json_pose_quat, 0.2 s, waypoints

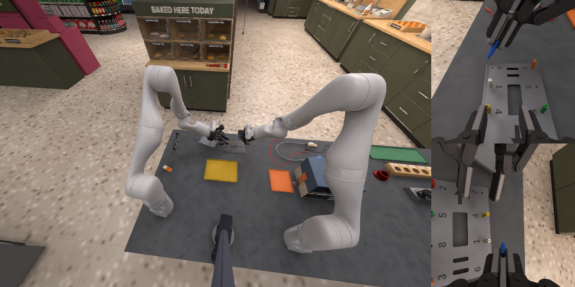R 567 -15 99, 39 51 -77, 85 12 51, 5. L 545 87 61, 18 -80 -58, -98 -22 0, 34. Camera -86 17 820, 61 14 -78, 22 -98 0
{"right": {"position": [0.567, -0.015, 0.099], "rotation": [0.002, -0.571, -0.747, -0.341], "gripper": 0.005}, "left": {"position": [0.545, 0.087, 0.061], "rotation": [0.288, 0.694, -0.555, 0.358], "gripper": 0.034}}

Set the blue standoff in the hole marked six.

{"right": {"position": [0.568, -0.014, 0.096], "rotation": [-0.063, -0.560, -0.764, -0.314], "gripper": 0.004}}
